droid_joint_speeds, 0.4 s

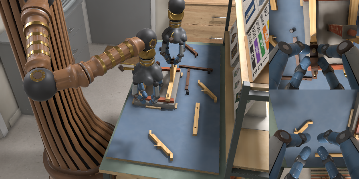R joints 73 71 -95 123 71 -96 5, 544 -337 221, 0 0 -100, 70 71 0, 28, tips 0 -24 179, 23 0 178, 0 24 179, -24 0 179. L joints 32 88 -108 109 86 -64 120, 603 19 195, -2 -17 -98, -72 -68 14, 24, tips 0 22 178, 22 -1 178, 1 -21 179, -23 1 178. Torso joints 509. Base. Camera 759 -1334 1052, -21 76 -61, 97 22 -5

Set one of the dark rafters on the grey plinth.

[0.00, 0.00, 0.00, 0.00, 0.00, 0.00, 0.00, 0.86, 0.000, 0.000, 0.000, 0.000, 0.000, 0.000, 0.000, 0.000, 0.000, 0.000, 0.000, 0.000, 0.00, -0.02, -0.02, -0.01, -0.03, 0.01, 0.01, 0.95, 0.000, 0.000, 0.000, 0.000, 0.000, 0.000, 0.000, 0.000, 0.000, 0.000, 0.000, 0.000, 0.000, 0.000, 0.000, 0.000]
